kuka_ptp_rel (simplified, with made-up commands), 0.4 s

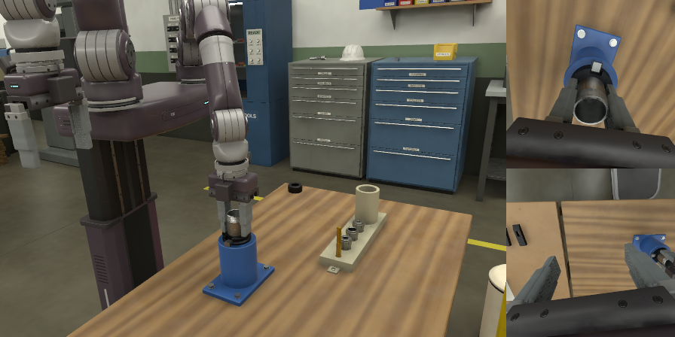R joints 68 4 15 127 0 34 -68, 164 -443 374, 0 1 -100, 0 100 1, 94. L joints -53 63 14 72 0 31 -42, 342 -190 140, 0 0 -100, 100 -10 0, 39. Torso joints 942. Base. Camera 692 -882 538, -38 87 -32, 92 39 -5

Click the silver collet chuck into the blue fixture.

R: PTP_REL {A1 0.16, A2 -0.62, A3 0.00, A4 0.62, A5 0.06, A6 -0.14, A7 -0.21}
L: PTP_REL {A1 -0.11, A2 -3.35, A3 0.41, A4 2.59, A5 0.03, A6 0.22, A7 0.08}
L: GRIP(28.7)
